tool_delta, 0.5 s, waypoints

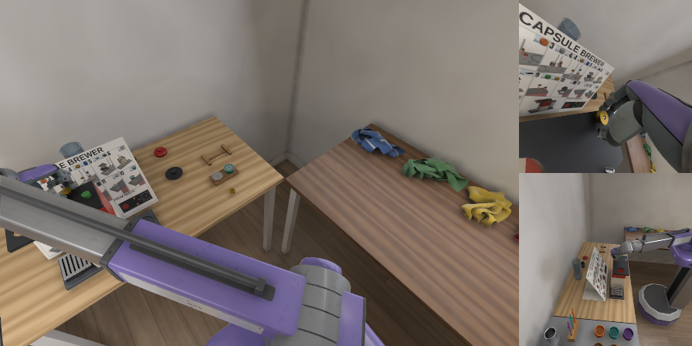R -573 590 447, 34 94 4, 11 -8 99, 20, tips 14 30 121, 23 66 122, 6 64 123, -8 29 65, -17 31 56. Base. Camera 894, 0 75 66, 100 0 0

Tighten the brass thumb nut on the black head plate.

R501500500502499505485t503506498i500497500m500497499r500500499l500500501 B500500500
